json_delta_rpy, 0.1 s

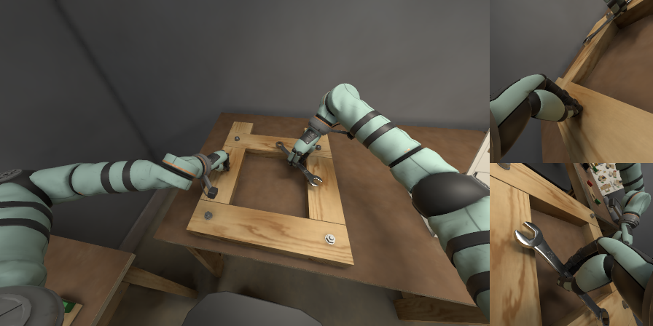R 549 -69 66, 4 4 -100, -67 74 0, 13, tips 14 27 104, 17 52 105, 4 52 105. L 500 161 48, 31 -6 -95, -89 33 -32, 0, tips 11 -42 103, 18 -41 105, 3 -43 105. Base. Camera 168 17 459, 66 16 -74, 19 -98 -3

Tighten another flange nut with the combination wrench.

{"right": {"position": {"x": 4.2, "y": 1.7, "z": -0.3}, "rotation": {"roll": -0.1, "pitch": -0.1, "yaw": 1.0}, "grip": 0.00}}
